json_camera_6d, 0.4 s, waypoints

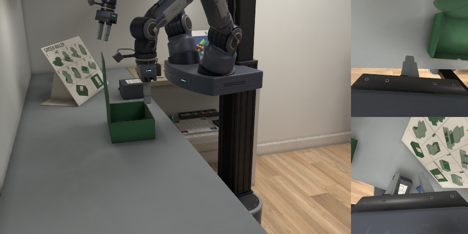R -339 -368 1809, -21 96 18, -68 -28 68, 44. L -90 -55 1246, 2 94 33, -21 -32 92, 0. Base. Camera 530, -2 -95 -33
{"right": {"position": [-0.339, -0.368, 1.809], "rotation": [-0.703, -0.025, -0.711, -0.679, -0.276, 0.680], "gripper": 0.044}, "left": {"position": [-0.090, -0.055, 1.246], "rotation": [-0.977, 0.084, -0.198, -0.215, -0.317, 0.924], "gripper": 0.000}, "base": [0.000, 0.000, 0.000]}

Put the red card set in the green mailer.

{"right": {"position": [-0.380, -0.383, 1.953], "rotation": [-0.469, 0.121, -0.875, -0.874, -0.206, 0.440], "gripper": 0.044}, "left": {"position": [-0.090, -0.055, 1.246], "rotation": [-0.977, 0.084, -0.198, -0.215, -0.317, 0.924], "gripper": 0.002}, "base": [0.000, 0.000, 0.000]}
